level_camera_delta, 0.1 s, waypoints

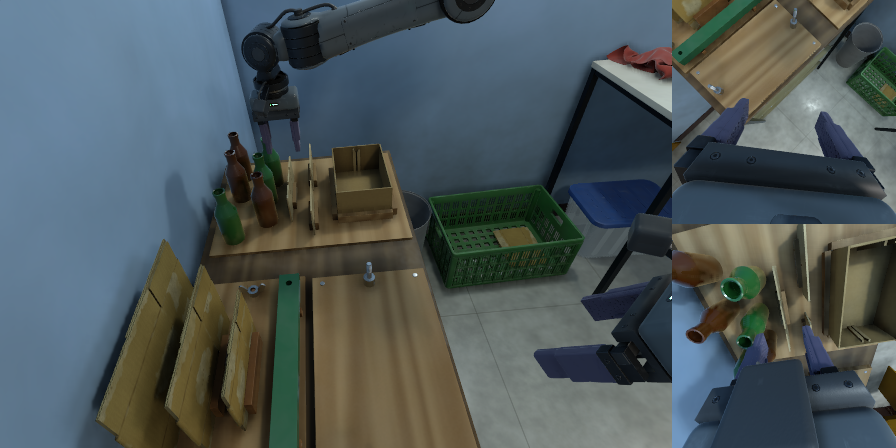R -147 439 735, 0 100 0, 100 0 6, 52. L 233 379 216, -39 83 40, 77 5 64, 94. Base. Camera 593, -5 68 73, 100 7 0

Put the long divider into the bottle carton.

R499536501500500501466 B500500500
